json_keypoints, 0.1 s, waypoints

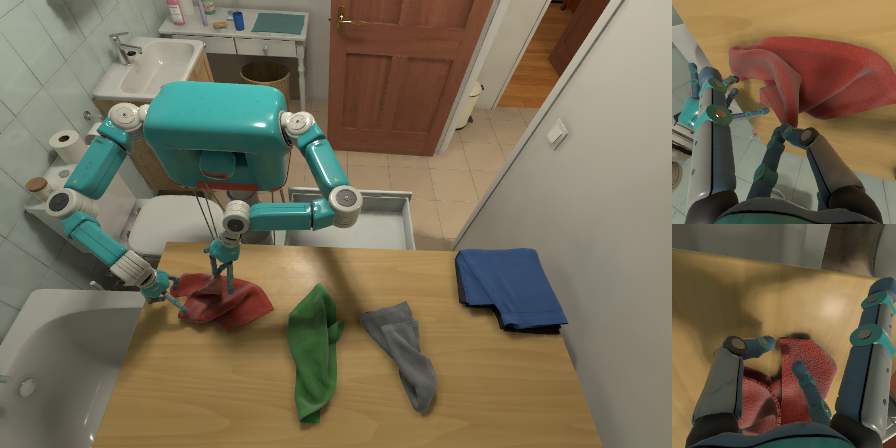R 490 -129 876, -8 6 -99, -79 61 10, 31, tips 0 -22 123, 96 0 109, 0 22 123, -96 0 108. L 460 51 991, 32 -38 -87, -53 68 -50, 0, tips 0 2 123, 83 0 119, 0 -5 127, -83 0 119. Base. Camera 883 376 1881, -57 2 -82, -3 100 4
{"right": {"points": [499.6, -136.0, 995.5, 509.8, -144.3, 873.6, 470.0, -113.6, 878.7], "thumb": [0.0, -22.0, 123.1], "index": [96.2, 0.0, 108.6], "middle": [0.0, 21.9, 123.3], "ring": [-96.0, 0.0, 108.3]}, "left": {"points": [421.0, 96.5, 1095.0, 454.3, 57.5, 986.1, 465.0, 43.8, 996.1], "thumb": [0.0, 1.6, 123.2], "index": [83.1, 0.0, 118.8], "middle": [0.0, -4.9, 127.4], "ring": [-82.6, 0.0, 119.1]}, "base": [0.0, 0.0, 0.000]}

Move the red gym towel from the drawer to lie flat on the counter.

{"right": {"points": [498.5, -135.9, 988.5, 508.6, -144.1, 866.6, 468.9, -113.4, 871.7], "index": [94.7, 0.0, 109.8], "middle": [0.0, 22.4, 123.1], "ring": [-96.3, 0.0, 108.1]}, "left": {"points": [421.0, 96.8, 1094.9, 454.2, 57.1, 986.2, 464.9, 43.4, 996.2], "thumb": [0.0, -21.9, 105.2], "index": [84.6, 0.0, 117.1], "middle": [0.0, 35.2, 95.6], "ring": [-84.3, 0.0, 117.6]}, "base": [-0.1, 0.0, 0.000]}
